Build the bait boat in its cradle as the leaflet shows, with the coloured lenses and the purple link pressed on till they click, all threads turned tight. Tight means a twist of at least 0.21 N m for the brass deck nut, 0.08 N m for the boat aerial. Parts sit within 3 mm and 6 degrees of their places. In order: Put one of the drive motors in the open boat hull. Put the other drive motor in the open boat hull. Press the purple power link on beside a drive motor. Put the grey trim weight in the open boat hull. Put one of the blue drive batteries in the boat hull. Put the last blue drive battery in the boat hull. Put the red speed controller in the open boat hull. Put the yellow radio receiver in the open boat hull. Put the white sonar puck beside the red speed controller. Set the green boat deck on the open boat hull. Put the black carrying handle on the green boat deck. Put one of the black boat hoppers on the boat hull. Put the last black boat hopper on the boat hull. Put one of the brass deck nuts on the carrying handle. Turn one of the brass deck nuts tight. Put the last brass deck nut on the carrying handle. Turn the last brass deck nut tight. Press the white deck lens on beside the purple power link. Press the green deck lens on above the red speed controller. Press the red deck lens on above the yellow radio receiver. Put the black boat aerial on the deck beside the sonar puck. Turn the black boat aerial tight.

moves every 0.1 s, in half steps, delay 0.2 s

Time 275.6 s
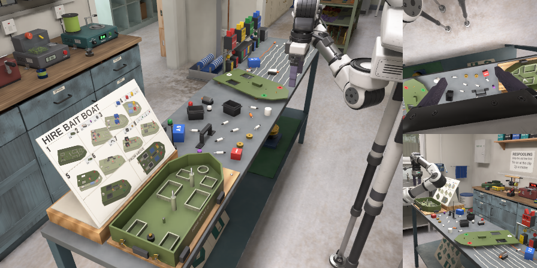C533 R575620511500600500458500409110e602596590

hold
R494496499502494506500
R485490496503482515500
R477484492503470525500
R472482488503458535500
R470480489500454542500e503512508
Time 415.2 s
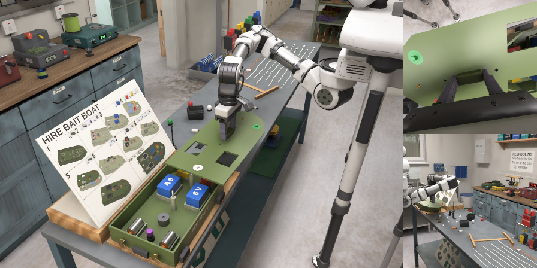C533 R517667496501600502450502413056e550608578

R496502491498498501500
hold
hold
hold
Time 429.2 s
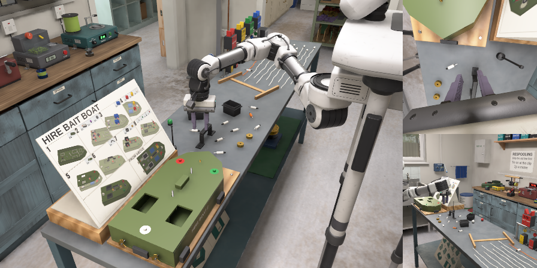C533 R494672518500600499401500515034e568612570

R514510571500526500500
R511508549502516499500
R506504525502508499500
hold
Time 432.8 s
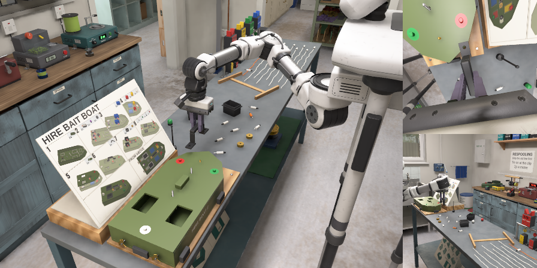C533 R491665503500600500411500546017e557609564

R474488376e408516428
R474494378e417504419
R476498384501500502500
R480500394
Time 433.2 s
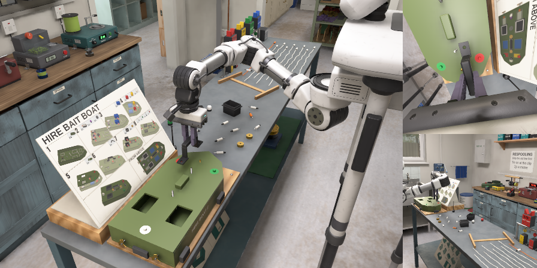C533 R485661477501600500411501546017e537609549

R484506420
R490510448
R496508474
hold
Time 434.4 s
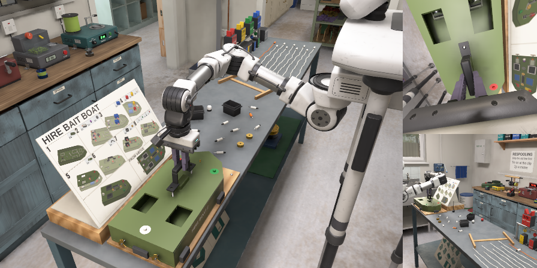C533 R480665451500600499411500545017e522610530

R500504500
hold
hold
hold
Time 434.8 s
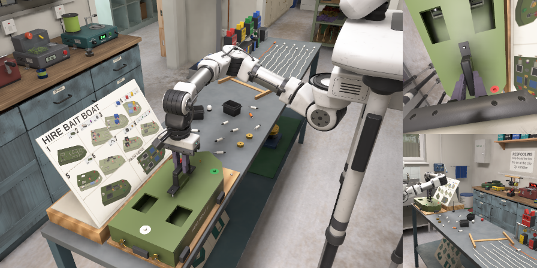C533 R480667451500600499411501545017e522611531

R500516500
R500530500
R502524499
R500510500
R500504500
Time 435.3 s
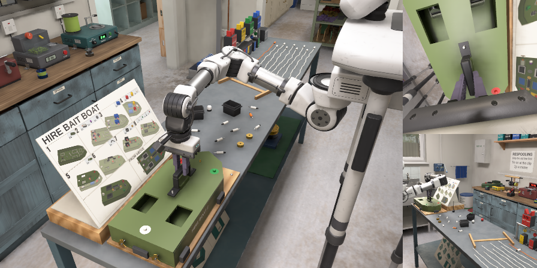C533 R480669451500600499411501545017e522612531

hold
hold
R500500500500500500500
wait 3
R498500501500500500510
R498500501500500500509
R500500500
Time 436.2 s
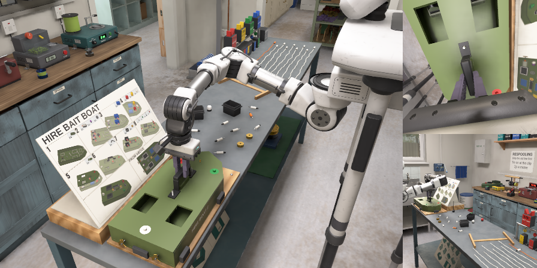C533 R480671451500600499411501545017e521613531

hold
hold
hold
hold
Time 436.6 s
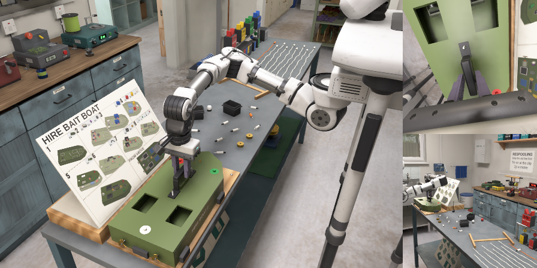C533 R480671451500600499411501545026e521613531

hold
R500468500
R498432501
R500408510
R502408526
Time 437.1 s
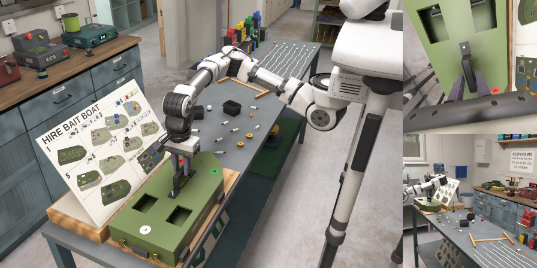C533 R480667451500600499411501545026e522612531

R502442565500496500500
R505482603500492500500
R506510621500490500500
R506518624500488500540
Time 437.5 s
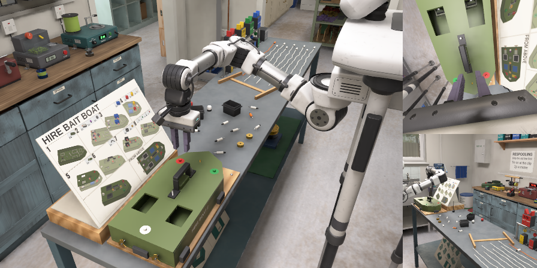C533 R480652458500600499410500544026e527604534

R506522621500486500540
R506524621502484499540
R506524621502484499540
R506524621500484500540
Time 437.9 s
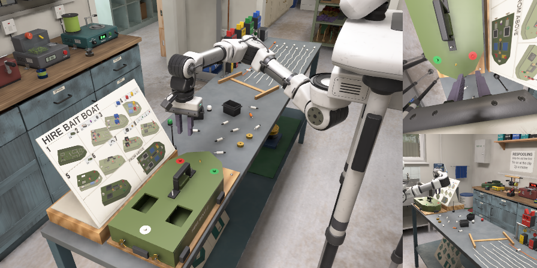C533 R482655487500600499406500534026e540609552

R506522621500484500540
R507522623502484499535
R506524621502482499500
R506524621500482500500
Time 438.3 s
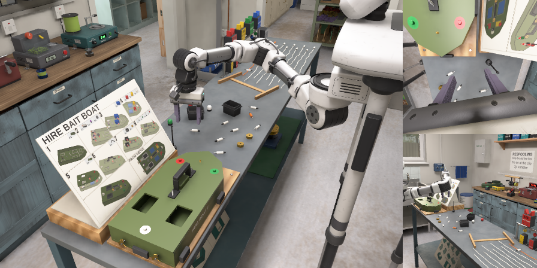C533 R484660514500600499402500522073e554616565

R505522623500482500500
R506522621502484499500
R506524621502484499500
R506524621501484502500
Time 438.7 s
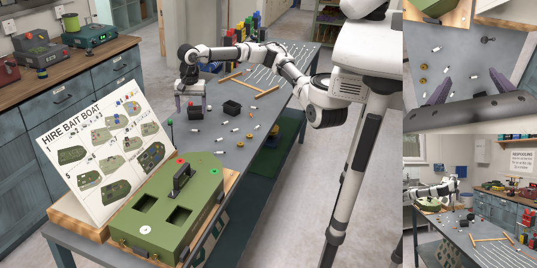C533 R485665540500600499400500509086e567622572

R506522621501486502500
R507522619502488499500
R506522611502488499500
R505520600500490500500
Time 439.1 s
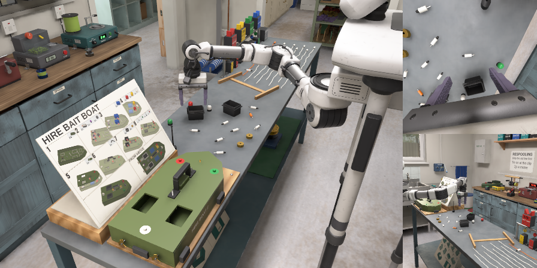C533 R487670567500600499400500498086e575626575

R505514578501494502500
R503510555
R500506527502498499500
R499502508
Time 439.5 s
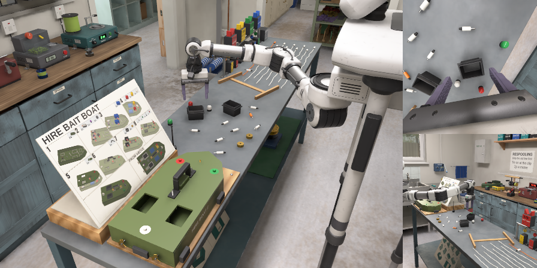C533 R488674586500600500400500492086e577628575

hold
hold
R499520498e501518502
R496540498501502502500
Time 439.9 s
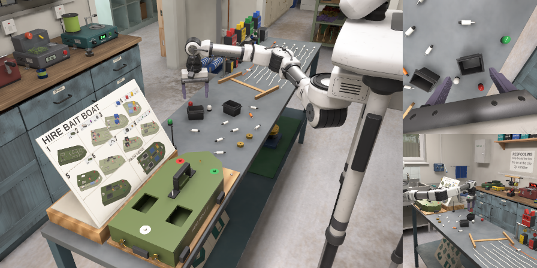C533 R488674589501600500400501491086e576629575

R496552498
R497552500500502500500
R500546500
R500534500
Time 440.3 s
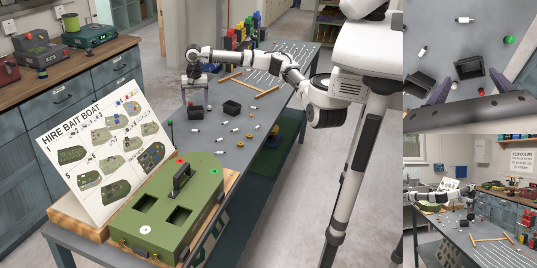C533 R488683588500600500400500492086e576633576

R500518500
hold
hold
R500500500500500500479
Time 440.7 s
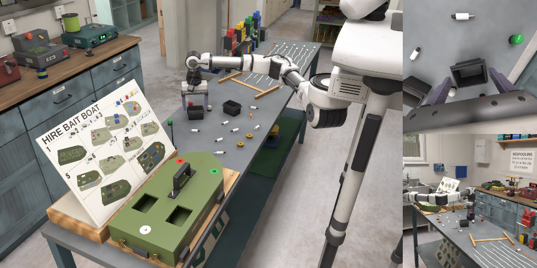C533 R488689588500600500400500493086e576637576

hold
hold
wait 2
R500500500500500500493
hold
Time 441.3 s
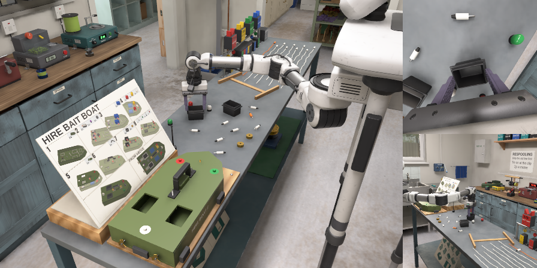C533 R488689589500600500400500493069e576637576

hold
R500468500
R498440494
R492432461500496500500
R484442427500490500500
R480446404500488500500
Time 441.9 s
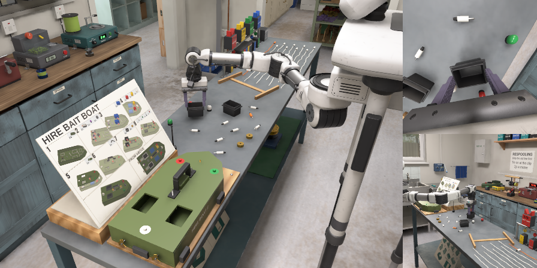C533 R488682588500600500400500493069e576633576

R478444395500486500500
R477444393500484500500
R477442393497482500500e463450480
R477442393497480500500e462444475
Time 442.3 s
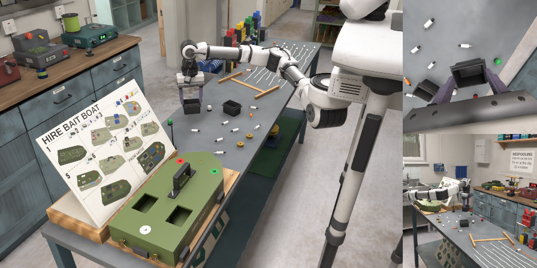C533 R483670569500600501401500484069e572627574

R477442393500478500500
R477444393500478500500
R476444392498478501500
R477444393500476500500
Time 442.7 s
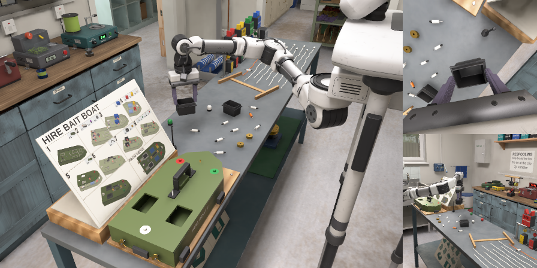C533 R478658546500600500405500470069e563617569

R477444393500476500500
R476456389500474500500
R476470384500474500500
R476496384500474500500
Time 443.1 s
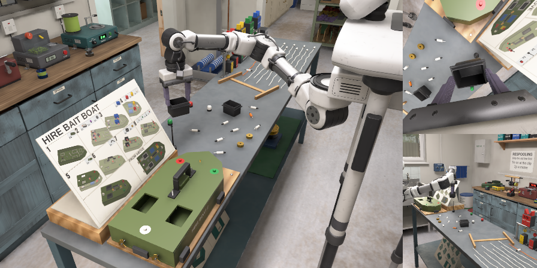C533 R473646523500600501411500454069e551610561

R476518384498474501500
R476532382497472500500
R476536382500474500500
R476538384500476500500
